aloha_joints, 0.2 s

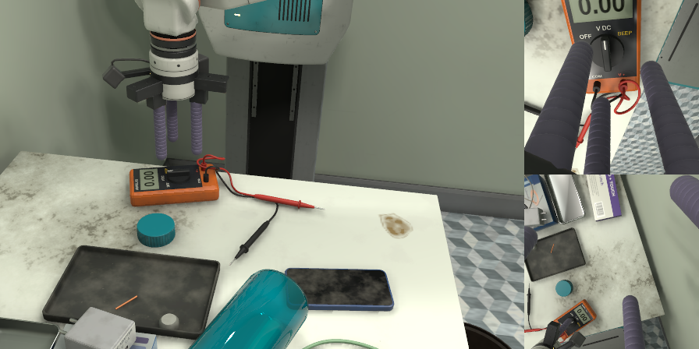R joints 170 -15 -25 94 45 -57 138, 664 -338 408, 58 -9 -81, 35 -87 35, 116. L joints 115 9 72 97 -41 -88 43, 502 -105 84, 1 0 -100, -90 -43 -1, 46. Torso joints 566. Camera 1273 95 579, -82 -7 -57, -12 99 5
[2.005, 0.152, 1.261, 1.698, -0.719, -1.543, 0.754, 0.40, 2.969, -0.264, -0.429, 1.647, 0.792, -0.996, 2.406, 1.00, 0.566]

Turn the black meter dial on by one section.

[2.019, 0.152, 1.264, 1.692, -0.697, -1.553, 0.750, 0.40, 2.968, -0.264, -0.430, 1.647, 0.791, -0.996, 2.406, 1.00, 0.566]
